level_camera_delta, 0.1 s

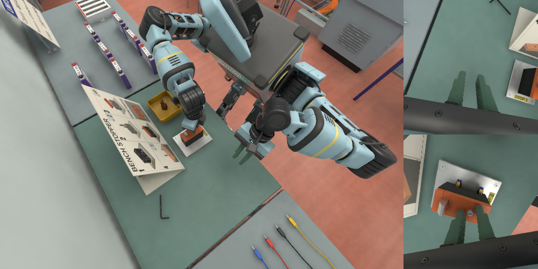R -40 713 360, 0 100 -1, 38 1 93, 20. L 120 620 196, -35 89 -30, -67 -1 74, 20. Base. Camera 810, -1 91 42, 100 1 0

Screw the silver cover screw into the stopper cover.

R500500500500500500500 L500500500 B500500500
